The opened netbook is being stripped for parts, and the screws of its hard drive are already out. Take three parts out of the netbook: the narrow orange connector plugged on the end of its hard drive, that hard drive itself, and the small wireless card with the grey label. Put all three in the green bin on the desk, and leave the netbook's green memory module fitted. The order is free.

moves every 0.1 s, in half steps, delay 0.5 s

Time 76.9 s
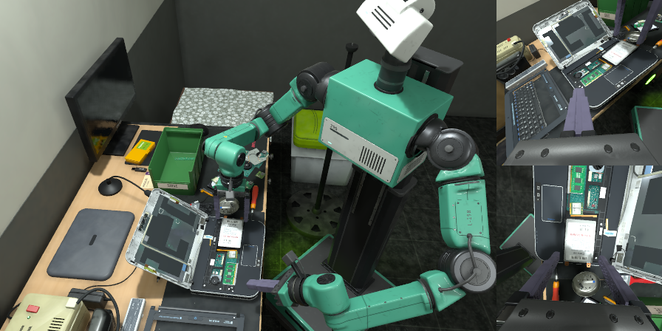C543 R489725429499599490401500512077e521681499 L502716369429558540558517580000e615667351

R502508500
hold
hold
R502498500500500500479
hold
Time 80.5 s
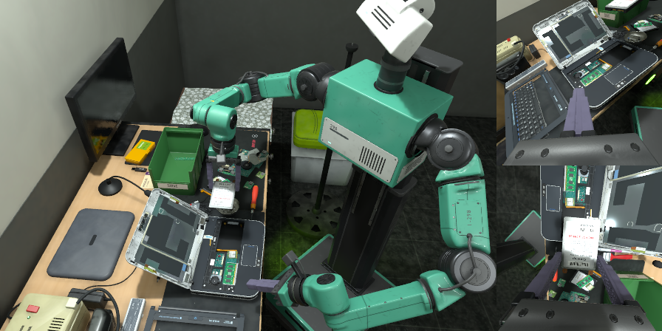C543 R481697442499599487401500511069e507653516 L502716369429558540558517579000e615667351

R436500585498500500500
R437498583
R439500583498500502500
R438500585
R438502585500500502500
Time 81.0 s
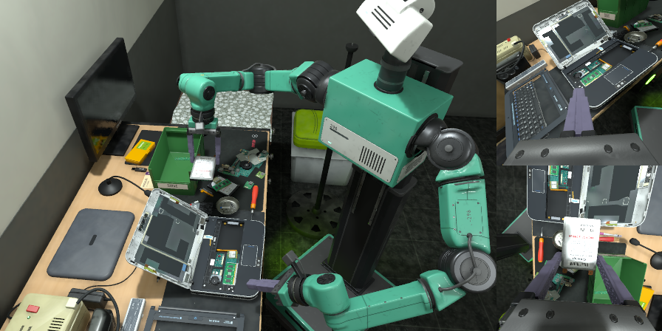C543 R466692461499599483400500510069e513654521 L502716369429558540558517579000e615667351

R439510579498500502500
R455542560
R472574542
R488596521
R499604508
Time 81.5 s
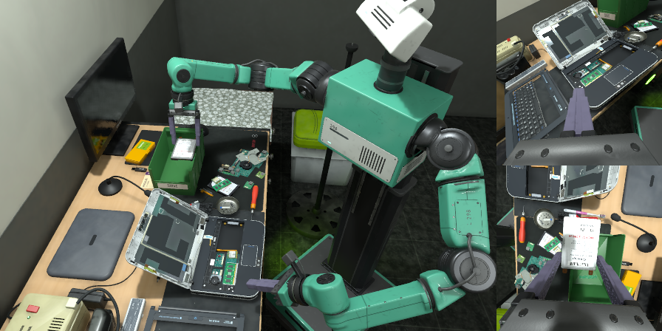C543 R447691485499598480400501509069e513651522 L502716369429558540558517579000e615667351

R504608500e504542480
R506604501
R504592498
R504578500
R506554499500498500500
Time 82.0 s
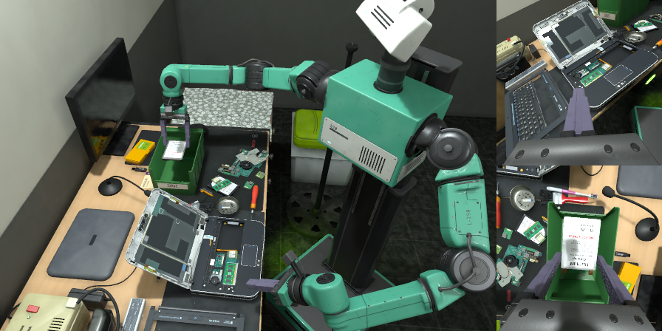C543 R439710495498598479400500509069e511652520 L502716369429558540558517579000e615667351

R506534499
R504524500
R502518500
hold
R504500498
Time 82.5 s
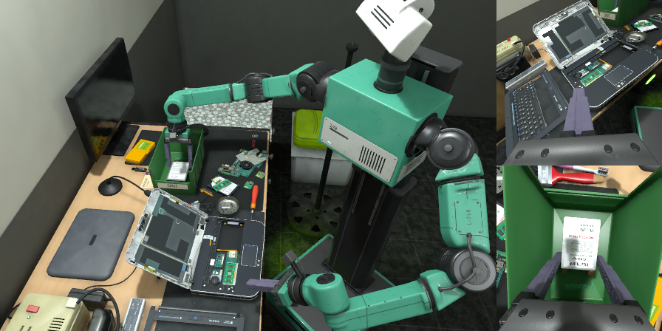C543 R439733495499598479400500509069e511660515 L502716369429558540558517579000e615667351

hold
hold
hold
hold
hold
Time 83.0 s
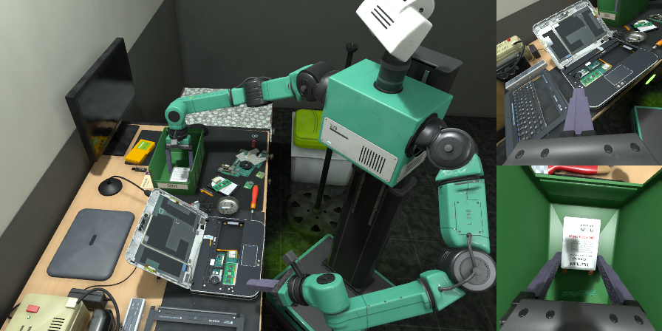C543 R439737495499598479400500508069e510662513 L502716369429558540558517579000e615667351

hold
hold
R502496500500500502511
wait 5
R504488498
R504472498
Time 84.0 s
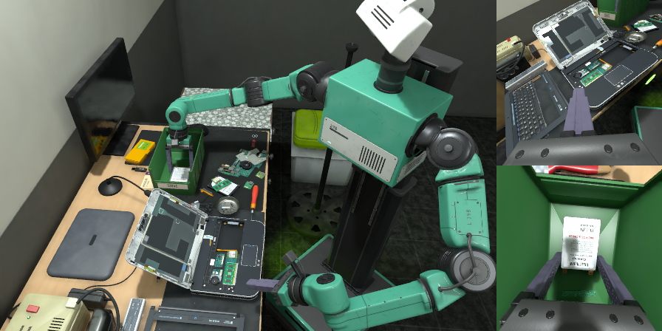C543 R439737495498598479400500508077e510662513 L502716369429558540558517579000e615667351

R504454500
R502436500
R502420500e500478518
R502404500e498474518
R504396500
R504392500500500498500
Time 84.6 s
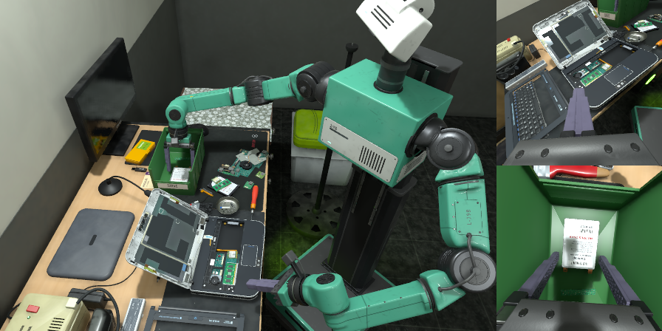C543 R439735494498598479400500508080e511661515 L502716369429558540558517579000e615667351

R511402487500506498497
R523422464500516500500
R533450445498526500495
R540480431498532500500
R545498424498534500495
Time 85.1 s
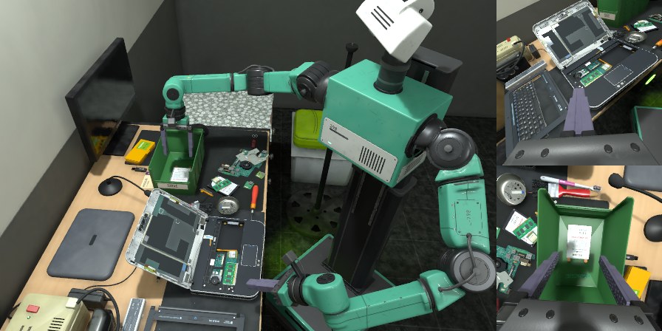C543 R439710494498598479400499509080e511652521 L502716369429558540558517579000e615667351

R547504420498536500500e513528493
R545504420498536500496
R545504422498536500500
R547504422498536500495
R547504422498536500500
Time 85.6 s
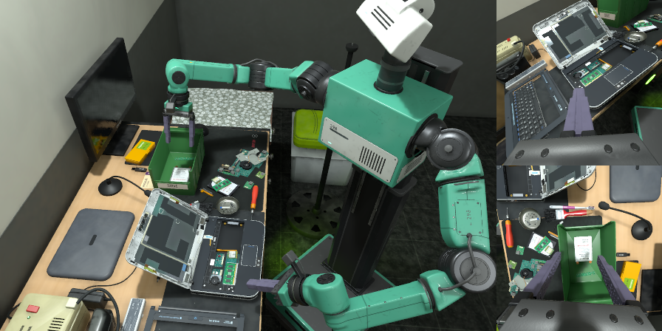C543 R445696484494598480403499526072e514652523 L502716369429558540558517579000e615667351

R545504422498536500495
R545504422498538500500e472504475
R545502422498538502495e469510465
R545502422498536502500e468518453
R545504424496536500496e471530441
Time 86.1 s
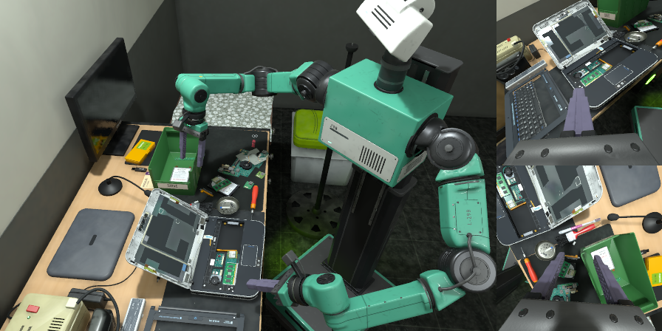C543 R458697461486598483419499559058e514657520 L502716369429558540558517579000e615667351

R545504424496536500500e470528431
R547506424498536500491e468520429
R545510426498536500500e472514427
R542522429498536500500e478514428
R540532435498536502500e486514433
